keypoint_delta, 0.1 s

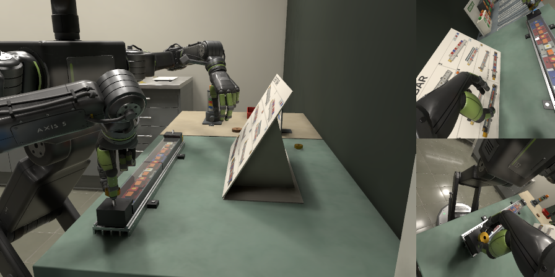R -191 275 608, 0 100 -1, -39 1 92, 20, tips 15 28 124, 24 63 125, 6 65 125, -10 43 56, -22 42 51. L 38 223 1046, 0 100 0, -40 0 92, 39, tips 15 -19 125, 24 -74 126, 6 -74 125, -10 -40 67, -21 -39 60. Base. Camera 368, 0 28 96, 100 0 0

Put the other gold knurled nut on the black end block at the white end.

R499501502495500514506500487t501520494i499492497m500489496r500500500l501499501 L500500500t500500500i500500500m500500500r500500500l500500499
